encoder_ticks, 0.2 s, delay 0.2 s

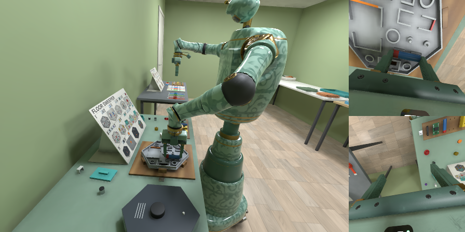R joints 96 72 -90 118 129 -113 83, 382 -344 346, 0 0 -100, 1 100 0, 110. L joints 57 58 -95 101 81 -71 -19, 361 320 56, 0 0 -100, -100 -1 0, 64. Torso joints 452. Base. Camera 356 948 512, 2 -92 -38, -100 -4 6
3138,2870,1030,3392,3519,761,2998,110,2693,2711,968,3195,2969,1245,1833,64,452,0,0,2048

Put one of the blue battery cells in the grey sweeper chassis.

3138,2870,1030,3391,3519,760,2998,110,2683,2703,967,3179,2960,1258,1826,54,452,0,0,2048
